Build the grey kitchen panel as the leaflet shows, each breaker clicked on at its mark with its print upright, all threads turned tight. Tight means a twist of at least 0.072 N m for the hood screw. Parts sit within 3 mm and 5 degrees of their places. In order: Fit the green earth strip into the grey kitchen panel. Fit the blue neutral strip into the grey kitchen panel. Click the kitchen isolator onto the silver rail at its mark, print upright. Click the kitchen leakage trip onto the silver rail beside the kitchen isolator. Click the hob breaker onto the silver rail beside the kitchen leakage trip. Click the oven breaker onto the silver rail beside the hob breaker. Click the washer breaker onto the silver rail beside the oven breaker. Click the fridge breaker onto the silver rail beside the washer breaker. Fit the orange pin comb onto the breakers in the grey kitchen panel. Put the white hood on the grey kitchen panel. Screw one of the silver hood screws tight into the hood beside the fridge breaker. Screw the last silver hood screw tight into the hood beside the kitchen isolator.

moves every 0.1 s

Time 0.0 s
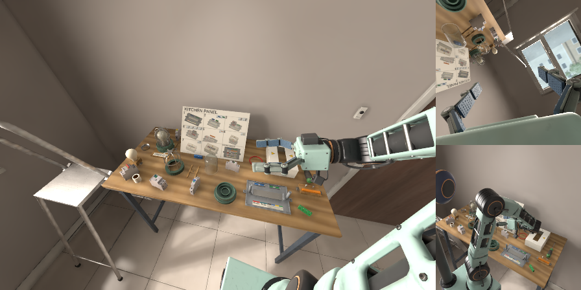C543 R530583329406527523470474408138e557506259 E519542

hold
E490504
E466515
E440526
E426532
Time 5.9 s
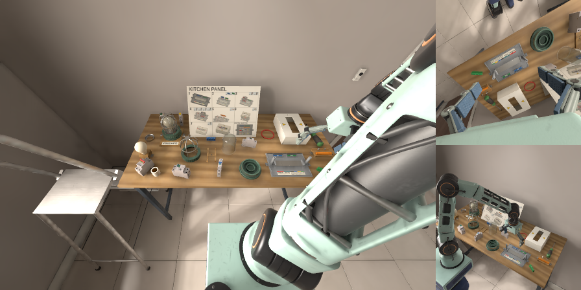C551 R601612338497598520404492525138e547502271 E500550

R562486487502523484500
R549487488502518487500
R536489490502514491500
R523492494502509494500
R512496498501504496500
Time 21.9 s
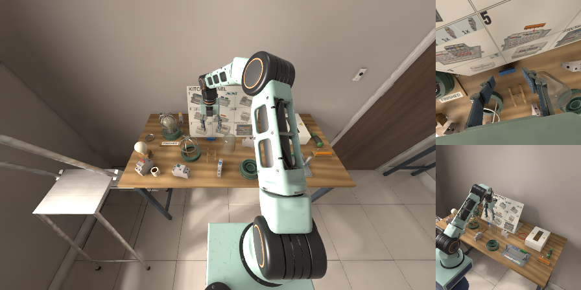C551 R490651401500600500600500498075e530542333 E500550

R500505500
hold
hold
R498509497500502501500
R496519495500503501497
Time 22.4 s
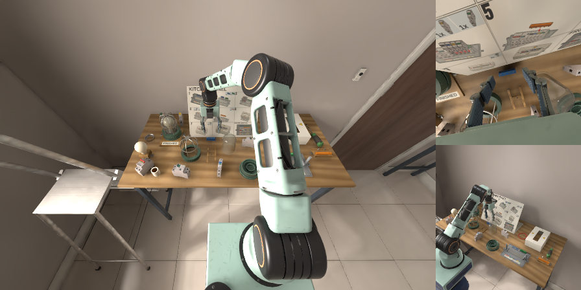C551 R490654401500600500600500499075e530543333 E500550

R496523495500503500497e499508505
R497521497e500509505
R499517499
R500512500
R500506500
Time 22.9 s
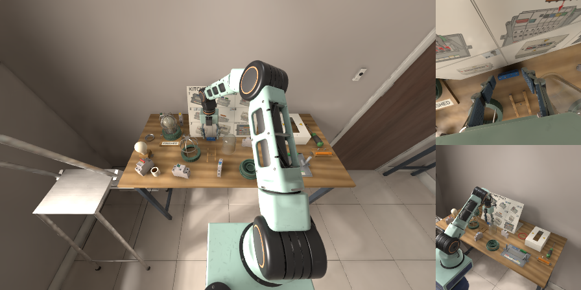C551 R489664399500600500600500496072e529548336 E500550

hold
R500500500
R500500500500500500473
hold
hold
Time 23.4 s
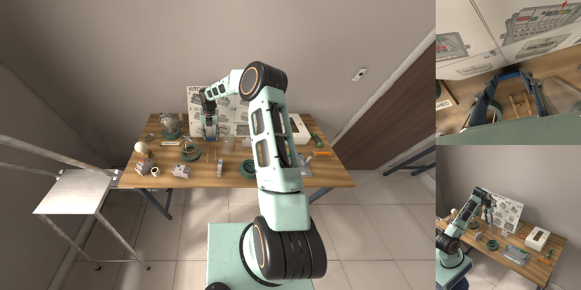C551 R489664399500600500600500496056e529548336 E500550

hold
hold
hold
hold
hold
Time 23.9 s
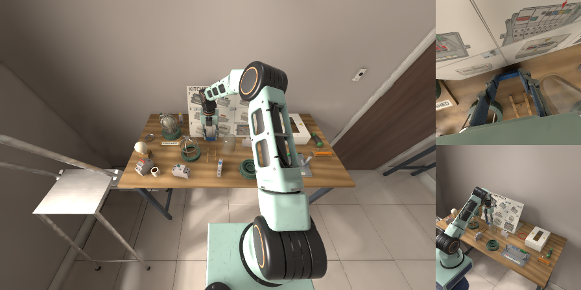C551 R489664399500600500600500496055e529548336 E500550

R500487500501500500500
R500472500
R500456500503500500500
R501448500505500500500
R507444498507500500500
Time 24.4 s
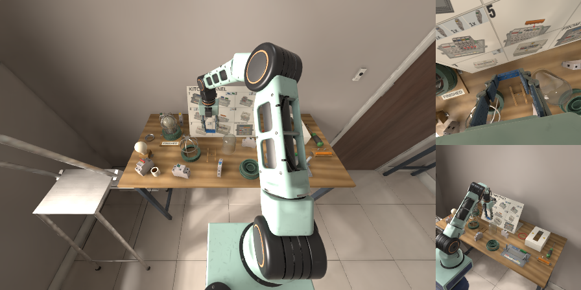C551 R489644399500600506600501497055e531537329 E500550

R515445496508500500500
R531456491508499500500
R546471486508499499500e525466462
R554485484507500499500
R557494483506500499500
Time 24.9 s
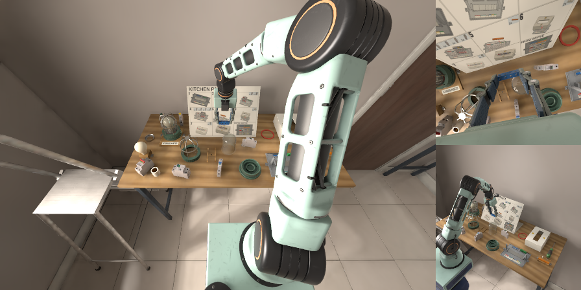C551 R511627393500598522600501497055e541517309 E500550

R557500482505499500500
R558501482504499500500
R558500482502500499500
R558500482
R558501482498500499500
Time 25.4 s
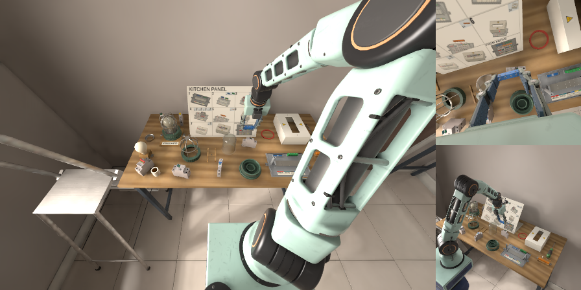C551 R543627384500596527600500498055e551510293 E500550

R559501481496500500500e523500487
R558500481494500500500e525503491
R558501481492500500500
R557505482491499500500
R555511483490500499500
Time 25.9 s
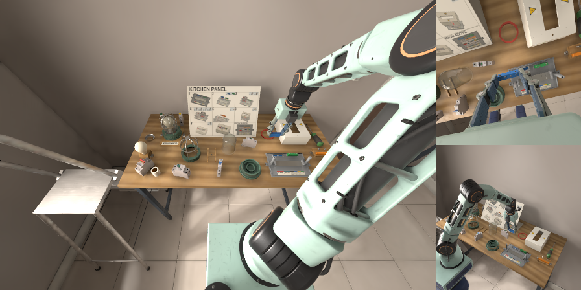C551 R575629374499599515600501499055e564511289 E500550

R545525486490500499500
R532538490491500499500
R517545495492500499500
R505544499494499500500
R499537500
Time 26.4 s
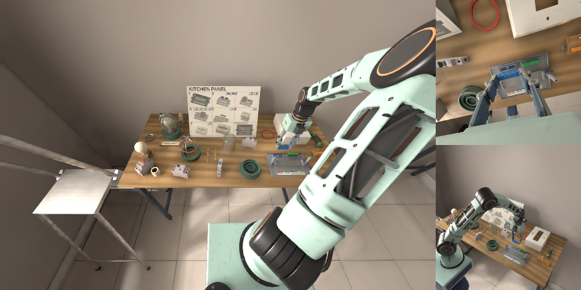C551 R587649370499600500600501500055e576523301 E500550

R499527500
R499514499500500499500
R499504500
hold
hold
hold
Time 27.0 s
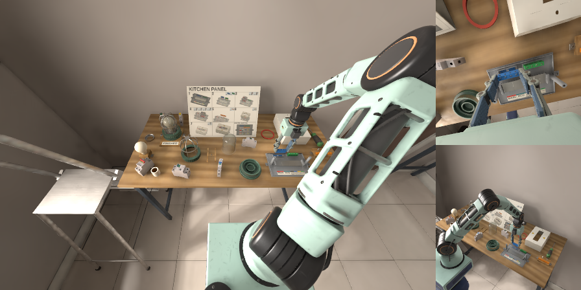C551 R586655370500600500600500500055e577526305 E500550

hold
R499509500
R498517500
R498518499
R499514499
